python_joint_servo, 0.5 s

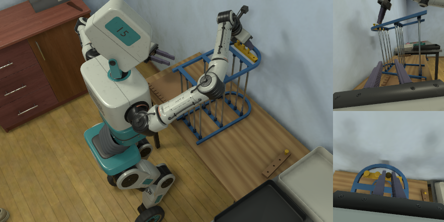R joints 124 24 -99 66 92 -81 44, 660 -164 1158, 58 -1 -82, -2 -100 0, 18. L joints 85 81 -123 109 27 46 38, 438 197 924, 43 -90 0, -90 -43 0, 40. Torso joints 290. Base. Camera -246 -1008 2189, 29 56 -78, 84 -54 -8
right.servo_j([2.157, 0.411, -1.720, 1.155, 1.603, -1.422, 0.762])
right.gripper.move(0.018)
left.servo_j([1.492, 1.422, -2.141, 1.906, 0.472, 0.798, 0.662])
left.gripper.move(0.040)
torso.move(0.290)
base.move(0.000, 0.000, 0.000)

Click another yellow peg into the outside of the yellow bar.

right.servo_j([2.138, 0.418, -1.724, 1.168, 1.590, -1.405, 0.770])
right.gripper.move(0.000)
left.servo_j([1.492, 1.421, -2.141, 1.905, 0.473, 0.798, 0.662])
